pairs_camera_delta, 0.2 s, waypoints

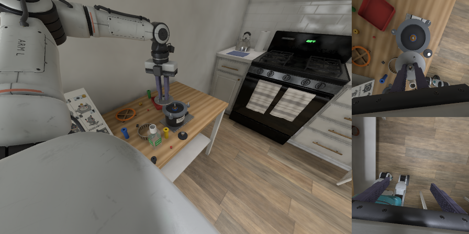R 315 190 97, 0 74 67, 71 47 -52, 128. L -60 -102 584, 0 74 67, 94 22 -24, 23. Base. Head 45 42. Camera 561, 0 -74 -67

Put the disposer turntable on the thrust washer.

R: position x=-1 y=+0 z=-1 rotation rx=+0.1 ry=+0.0 rz=+0.0 | L: position x=+0 y=-1 z=-1 rotation rx=+0.1 ry=+0.0 rz=-0.1 grip=-23 | base forward=+44 left=+0 turn_left=+0.0
